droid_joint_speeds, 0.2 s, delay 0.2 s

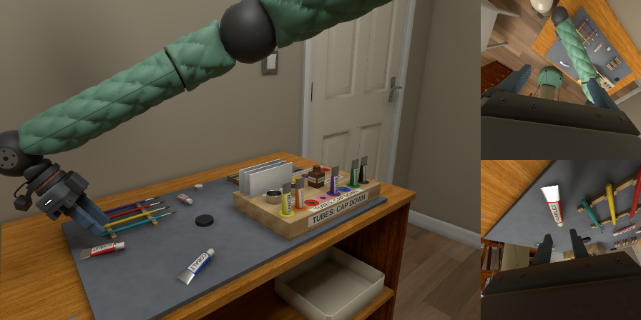R joints 74 8 -105 49 92 -102 5, 861 -75 82, -47 -36 -80, 61 -79 0, 35. L joints 106 20 -90 83 -76 97 -116, 841 -32 625, 0 0 -100, 0 -100 0, 110. Torso joints 873. Camera 327 302 403, 44 -84 -31, -89 -45 -3

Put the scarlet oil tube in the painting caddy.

[0.00, 0.00, 0.00, -0.01, 0.00, 0.00, 0.00, 0.68, 0.00, 0.00, 0.00, -0.01, 0.00, 0.00, 0.00, 0.00, 0.000]
